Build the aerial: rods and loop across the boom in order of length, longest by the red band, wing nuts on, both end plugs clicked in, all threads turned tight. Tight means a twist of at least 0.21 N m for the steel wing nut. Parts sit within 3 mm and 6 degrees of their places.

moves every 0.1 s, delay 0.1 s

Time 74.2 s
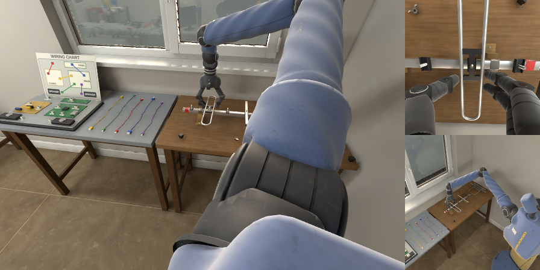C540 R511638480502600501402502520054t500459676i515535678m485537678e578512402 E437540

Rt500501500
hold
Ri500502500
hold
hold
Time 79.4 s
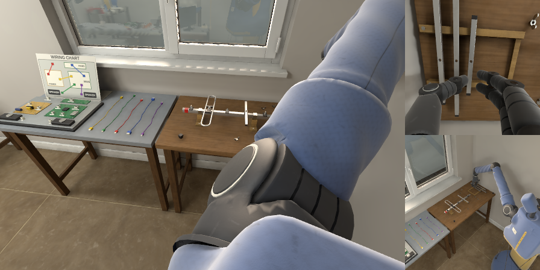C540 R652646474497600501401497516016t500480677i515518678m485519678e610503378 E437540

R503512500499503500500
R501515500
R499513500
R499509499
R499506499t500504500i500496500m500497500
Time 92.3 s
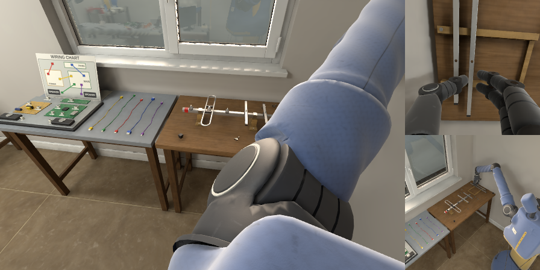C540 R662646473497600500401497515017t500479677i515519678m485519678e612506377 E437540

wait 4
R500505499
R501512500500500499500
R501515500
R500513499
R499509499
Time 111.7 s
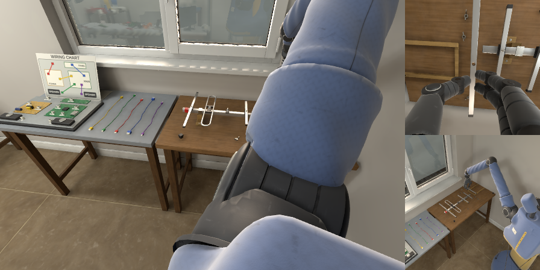C540 R604624475507600499402507516006t500486676i515514678m485514678e580472379 E437540

R439499502e484504512
R439499502e484506513
R439500501e483507514
R441501501e483509515
R443503501e483511516
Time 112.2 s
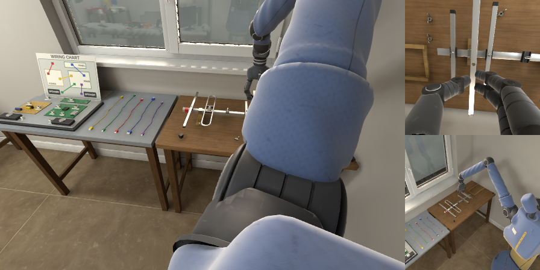C540 R571625476507600499402507516006t500485676i515514678m485514678e571470382 E437540

R449505501e484513517
R455506501e486514517
R464507501e489515516
R474507500e491514514
R483506499
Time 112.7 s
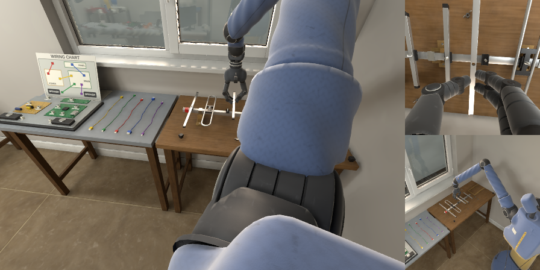C540 R542629477507600499402507516006t500485676i515514678m485514678e563473388 E437540

R490505499
R495503499
R498501499
hold
hold
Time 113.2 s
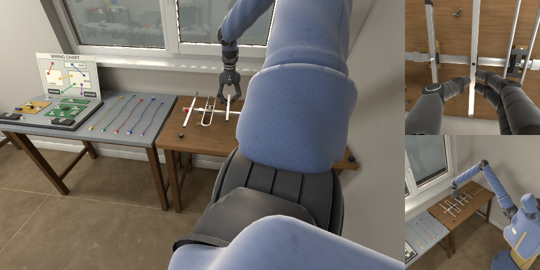C540 R536632478506600499401506516006t500485676i515514678m485514678e561476391 E437540

R501498498
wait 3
R501498499
hold
R501498498
R501498498
hold
hold
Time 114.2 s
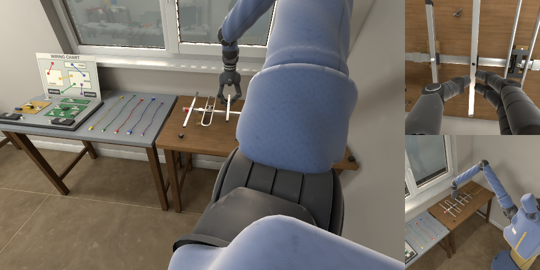C540 R537632477506600499401506516006t500485676i515514678m485514678e562476391 E437540

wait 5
R500499499499501500500
hold
R500500499499501500500
R500500498
R500501498
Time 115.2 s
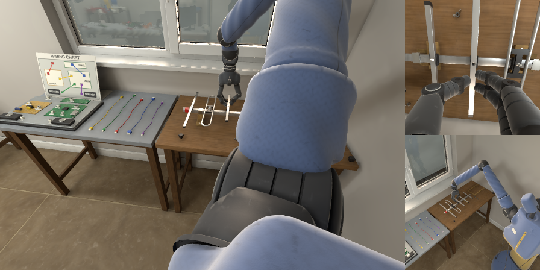C540 R537633478506600498402506517006t500485676i515514678m485514678e561477391 E437540

R500501498
R500501499
R500501499
R501502499
R501503498
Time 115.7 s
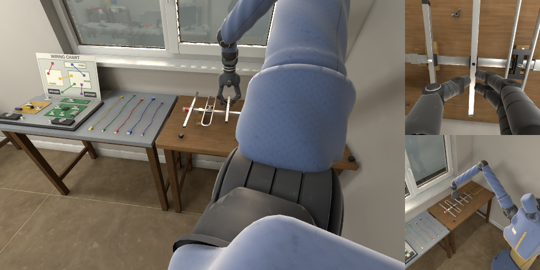C540 R537634477506600497402506517006t500485676i515514678m485514678e561478392 E437540

R500504498t500517492m500485493
R500503499
R500502499
R500501499
R500501498
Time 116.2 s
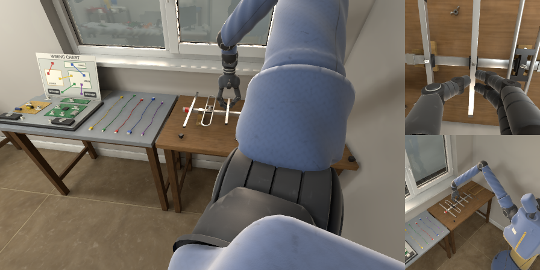C540 R537637477506600497402506517006t500485676i515514678m485514677e561479393 E437540

R501501498
R501501499
R500501499
R500501498t500517493
hold
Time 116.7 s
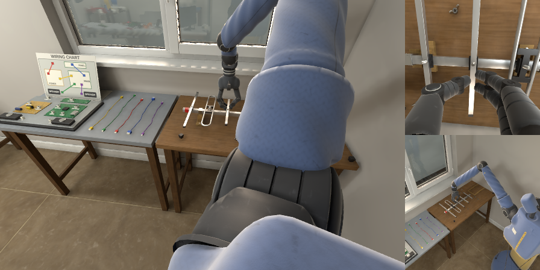C540 R537639477506600497402506517006t500485676i515513678m485514677e562481394 E437540

Rt500520491i500481491m500483492
Rt500523489i500479490m500481491
Rt500525487i500478489m500479490
Rt500514494i500487495m500488495
Rt500501500i500499500m500499500
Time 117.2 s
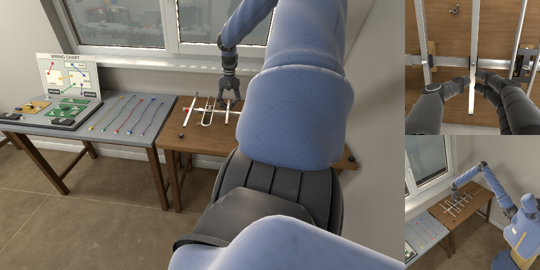C540 R537639477506600497402506517006t500485676i515513678m485514677e562481394 E437540

Rt500498500i500501500m500501500
Rt500498500i500503500m500503500
Rt500497500i500504500m500504500
Rt500497500
Rm500502500
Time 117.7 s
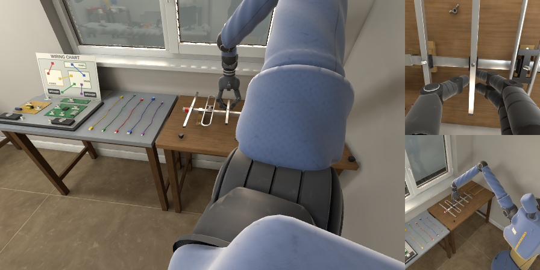C540 R537639477506600497402506517014t500481677i515517678m485518678e562481394 E437540

Ri500502500
Rt500499500i500502500m500501500
hold
Rt500499500m500501500
Rm500501500
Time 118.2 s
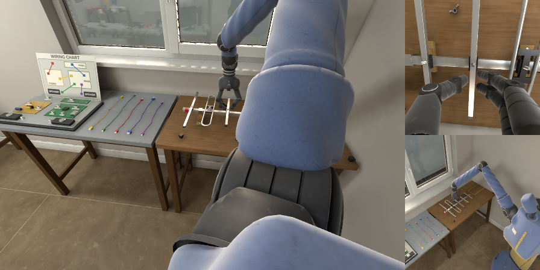C540 R537639477506600497402506517018t500479677i515520678m485519678e562481394 E437540

hold
hold
hold
hold
R501496499
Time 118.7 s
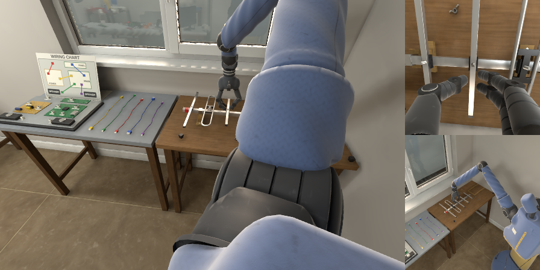C540 R537639477506600497402506517019t500479677i515520678m485520678e562481394 E437540

R502493499500499500500t500496500i500504500m500504500
R503488500501497500500t500490500i500510500m500510500
R506484500503493500500
R510480501505488499500e496485491
R512478501507483498500
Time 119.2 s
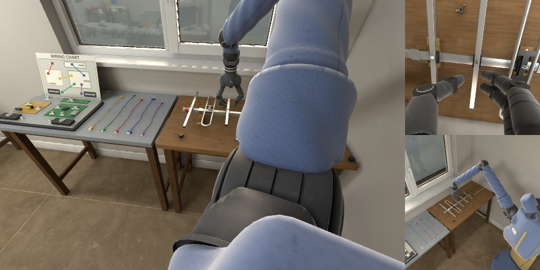C540 R538635478506600500401506512035t500471677i515527678m485528678e562477391 E437540

R516478503510478497500
R519479504512473496500
R523481505513470494500e497479483
R524483505513468492500
R525485505513468490500
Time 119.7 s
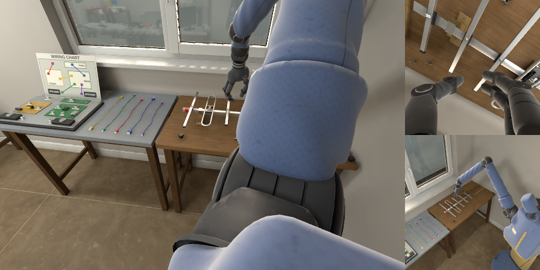C540 R547625481508597521405514471039t500469677i515530678m485530678e560463381 E437540

R525486506512468489500
R526489506509468487500e491493496
R526491506506468485500e487496501
R525493507503468484500e486500505
R526494507500469484500e486503508
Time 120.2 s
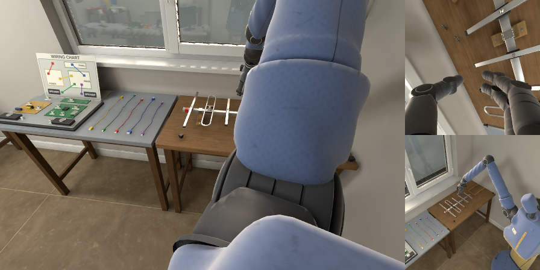C540 R562618486509589544450542424039t500469677i515530678m485530678e556455375 E437540

R526495507498469483500e484506511
R526496507498469482500e482508513
R526498508497468482500e482511516
R526498508497468482500e483513517
R526499507497469482500e484515518
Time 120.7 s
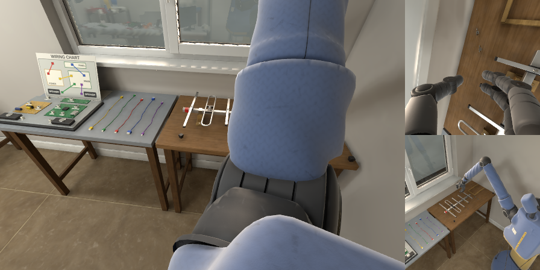C540 R576617491511588545515544411039t500469677i515530678m485530678e546456379 E437540

R526501507496469482500e484517519
R526503507496469482500e486520521
R526505508497469483500e490523521
R526509507498468484500e496526522
R527512507499467485500
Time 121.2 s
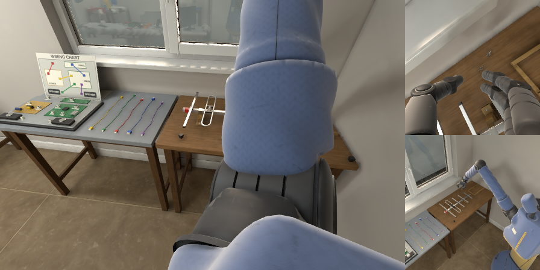C540 R590619496514587546573523436039t500469677i515530678m485530678e537463387 E437540

R529518507500467486500
R529522509501467487500
R529527508502467487500
R528529508503467488500
R526530508503470489500e527550524
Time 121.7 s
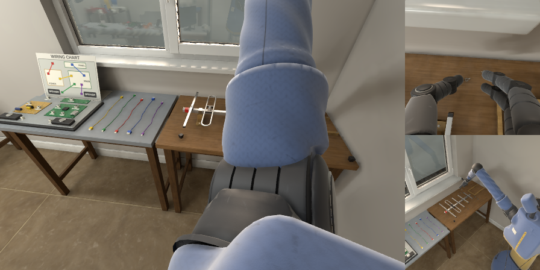C540 R604631501505585552600499492039t500469677i515530678m485530678e541479398 E437540

R523529508504473491500e527550521
R518525508504479493500
R513521506504484495500
R508515505503490496500
R505510504502494498500
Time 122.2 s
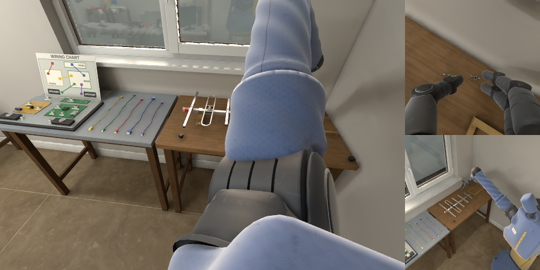C540 R614646506495582556593484532039t500469677i515530678m485530678e551499406 E437540

R501505503
R501502500
hold
R500498499
hold
hold
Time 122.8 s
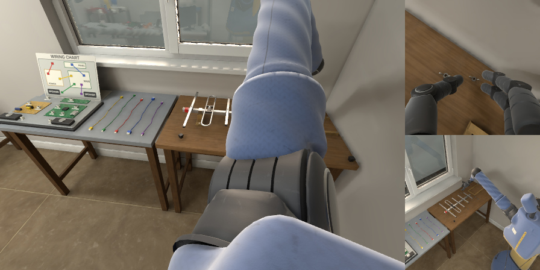C540 R614648507493582557592483535039t500469677i515530678m485530678e554503407 E437540

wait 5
R503505503
R506512507500500499500
R505514508
R501510507
R499506505
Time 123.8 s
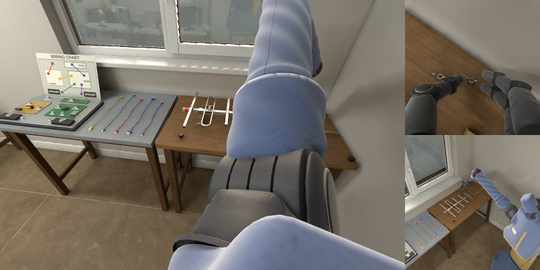C540 R616653510494582557592482535039t500469677i515530678m485530678e557507408 E437540

R499503503
R500502501t500505499i500496499m500497499
R500502501t500502500i500498500m500498500
Rt500506499i500495499m500496499
Rt500499501i500500501m500500501
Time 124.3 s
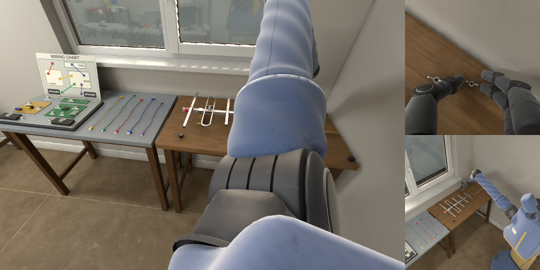C540 R615656513494582557592482535034t500471676i515528678m485528678e558510409 E437540

hold
Rt500497501i500502500
Rt500497501
Rt500496501
hold
R500500498500501500500t500496501
Rt500502501i500496500m500495499
Rt500503501m500494500
Rt500503501i500496501
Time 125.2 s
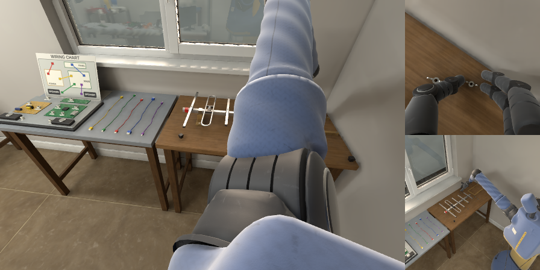C540 R615656513494582557592483535033t500472676i515527678m485528678e558510409 E437540

Rt500502500i500499500m500499500
Rt500506498i500497499m500496498
Rt500510496i500494497m500493497
Ri500494498m500492497
R501498499t500509497m500491497
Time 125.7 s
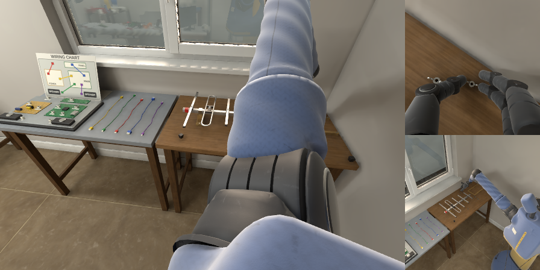C540 R615656513494582557592483535026t500476676i515523677m485524678e558510409 E437540

R501496498i500497499m500489497
Rt500507498i500499500m500490497
Rt500503499i500502501m500493498
Rt500501500i500503502
Ri500503501
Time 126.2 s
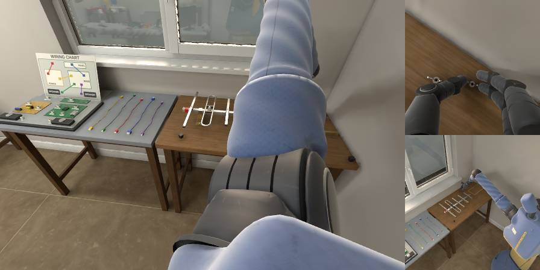C540 R616656512494582557592482534021t500477676i515518676m485525678e558510409 E437540

R500497499m500494499
R499495498t500504499
R499492497
R497486494
R494479491500501500500
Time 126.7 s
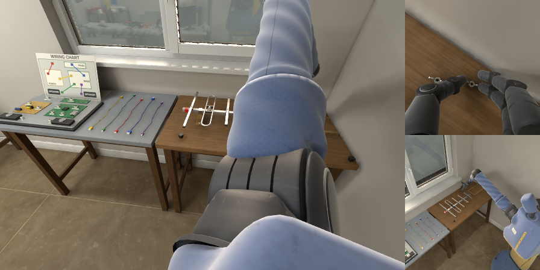C540 R615654512494582557592482534024t500476676i515521677m485524678e557508408 E437540

R488471487500503500500t500503499
R482464483500504500500
R475460478500504500500
R470460475499505500500e465464489
R464465472499506500500t500504499m500494498e459465487
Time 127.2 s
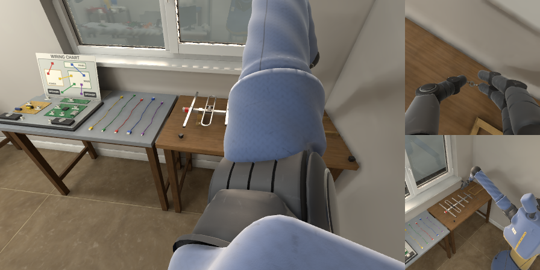C540 R608639505498582558594482529024t500476676i515521677m485524678e546492404 E437540

R458470470499507499500t500505499i500499500m500493498
R455478467499507499500i500498500m500492498
R453483465499507500500t500506498
R453489465499506500500e458479485
R454492466500506500500t500505499m500493498e457484486
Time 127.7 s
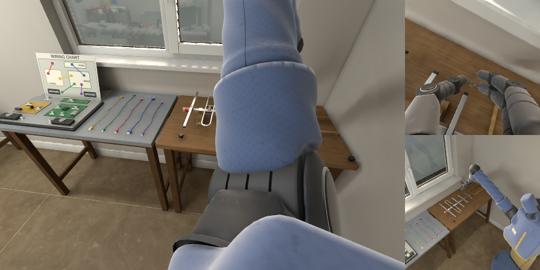C540 R586625489506582557597481517023t500477676i515519677m485524678e522471394 E437540

R456495468500506500500t500503499i500501500m500494498
R461497470499505500500t500502500i500502501m500495499e478484484
R470498475499504499500t500502500e497483485
R478499480500503500500t500501500i500502501m500496499e505487489
R485501486500502500500i500502500e506494495
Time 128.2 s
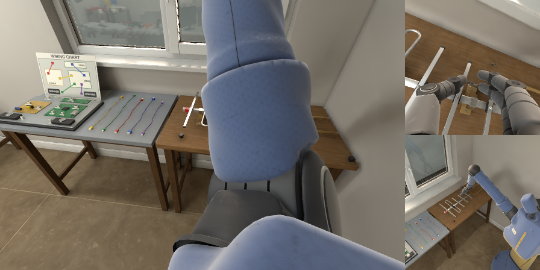C540 R565623473512581557598480508024t500476677i515520678m485524678e507459383 E437540

R490502491e507498499
R494501495m500497499e512499501
R499500496i500501500e515500502
Rt500501499e511502503
hold
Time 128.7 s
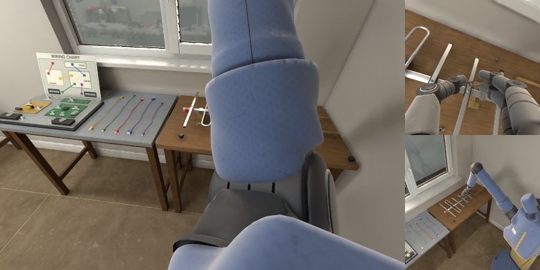C540 R560624469513581557598480506025t500475677i515522678m485524678e511456380 E437540

R499498499
Rt500504499i500499500m500496499
Rm500495499
Rt500505499i500498500
Rt500504499
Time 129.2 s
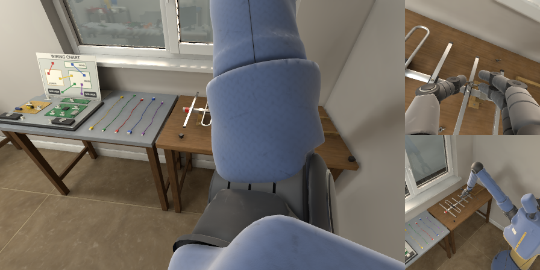C540 R559624468513581557598480506025t500475677i515522678m485524678e512455380 E437540

Rt500503500m500496499
hold
Ri500501500
Rt500503499
R501499498500501500500t500502499
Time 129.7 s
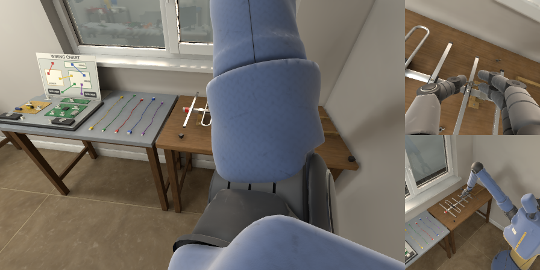C540 R559624468513581557598480506024t500476677i515521678m485524679e512455380 E437540

R501500496i500501500e509503504
R500501495500501501500t500501499m500497499e513502503
R501502494499501501500e513502503
R501502495i500501500e512503504
R500502495m500496499e513503504
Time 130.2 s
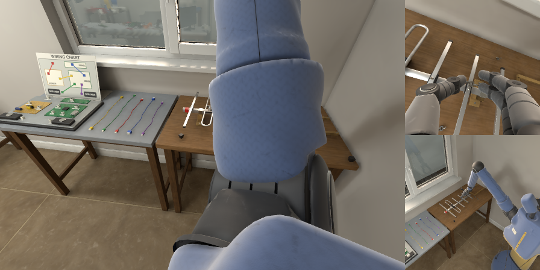C540 R560625467513582556598481504026t500475677i515522678m485524679e515455380 E437540

R500503495t500504499i500499500m500495499e513504504
R501503495e515504504
R501503495e516504504
R501503496t500503499e517504505
R500503497e518505504
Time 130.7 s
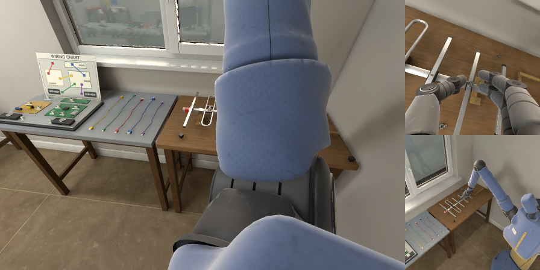C540 R560627465513582555598481504025t500476677i515522678m485524679e522454380 E437540

R499502499e519504504
R500502499t500502500m500496499e520505504
R500501499i500501500e520505504
R501502498t500501500m500497499e519506503
R501501498e519506503
